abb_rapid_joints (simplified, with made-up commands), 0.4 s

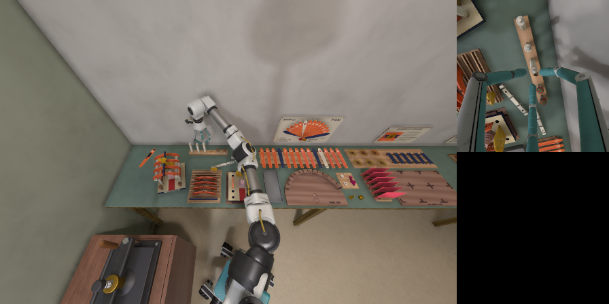R joints 92 57 -51 47 -119 110 -92, 639 -583 152, 2 -4 -100, -25 -97 4, 29, tips 0 -21 199, 18 10 199, -18 10 199. Torso joints 248. Base. Head -59 53. Camera 132 -74 963, 30 -51 -80, -86 -51 0
MoveAbsJ [91.8,56.6,-51.2,47.2,-119.2,109.5,-92.2], v10, fine, tool0;
g_MoveTo 28.7;
Set_thumb [0.0,-20.6,199.3];
Set_index [18.1,10.0,199.0];
Set_middle [-18.4,10.1,199.4];
Set_torso [248.4];
Set_base [0.0,0.0,0.0];
Set_head [-59.3,53.0];

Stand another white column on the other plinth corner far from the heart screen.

MoveAbsJ [91.5,56.7,-51.3,47.3,-119.3,108.7,-92.2], v20, fine, tool0;
Set_thumb [0.0,-20.9,199.1];
Set_index [17.5,10.1,198.8];
Set_middle [-18.0,10.6,199.5];
Set_base [-0.1,0.0,0.0];
Set_head [-59.2,53.0];
